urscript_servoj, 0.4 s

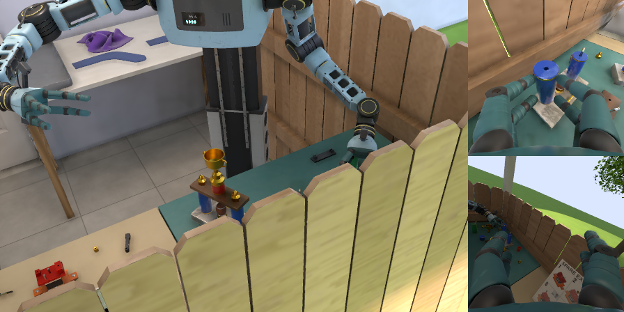R joints 65 64 -73 76 -11 70 153, 541 -226 497, 16 98 -7, 93 -13 35, 112, tips 19 -66 131, 19 66 131, -19 66 131, -19 -66 131. L joints -37 -2 44 98 93 -49 -1, 291 436 143, 87 -9 -49, -10 -100 1, 30, tips 19 23 131, 19 -23 131, -19 -22 130, -19 21 131. Torso joints 901. Base. Camera 1304 374 1035, -75 -22 -62, -22 97 -8
servoj([1.1429, 1.1189, -1.2698, 1.3216, -0.1842, 1.2201, 2.6717]) # right
rq_move(0) # right
set_thumb([0.019, -0.066, 0.131]) # right
set_index([0.019, 0.066, 0.131]) # right
set_middle([-0.019, 0.066, 0.131]) # right
set_ring([-0.019, -0.066, 0.131]) # right
servoj([-0.6516, -0.0396, 0.7648, 1.7139, 1.6282, -0.8528, -0.0233]) # left
rq_move(186) # left
set_thumb([0.019, 0.023, 0.131]) # left
set_index([0.019, -0.023, 0.131]) # left
set_middle([-0.019, -0.022, 0.130]) # left
set_ring([-0.019, 0.021, 0.131]) # left
set_torso([0.901])
set_base([0.000, 0.000, 0.0000])

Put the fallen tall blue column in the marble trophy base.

servoj([-0.5654, -0.0304, 0.7629, 1.5279, 1.6683, -0.8566, -0.1731]) # left
rq_move(195) # left
set_thumb([0.019, 0.022, 0.131]) # left
set_index([0.019, -0.021, 0.130]) # left
set_ring([-0.019, 0.021, 0.130]) # left
set_base([0.000, 0.000, -0.0005])
